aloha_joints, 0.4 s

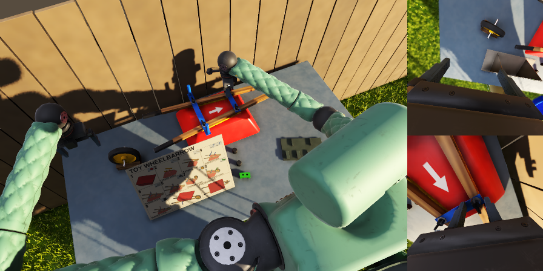R joints 44 17 -43 86 -139 108 149, 838 -67 161, 0 0 -100, 95 -30 0, 42. L joints 87 85 -85 111 90 -92 26, 628 601 403, 0 0 -100, 0 -100 0, 110. Torso joints 793. Base. Camera -5 283 1303, 49 -11 -87, -35 -93 -8
[1.511, 1.488, -1.476, 1.935, 1.573, -1.601, 0.447, 1.00, 0.764, 0.291, -0.745, 1.504, -2.425, 1.891, 2.602, 0.38, 0.793, 0.000, 0.000, 0.000]

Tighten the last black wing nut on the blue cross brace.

[1.512, 1.489, -1.476, 1.935, 1.574, -1.603, 0.446, 1.00, 0.880, 0.379, -0.917, 1.523, -2.253, 1.818, 1.754, 0.38, 0.792, 0.000, 0.000, 0.000]
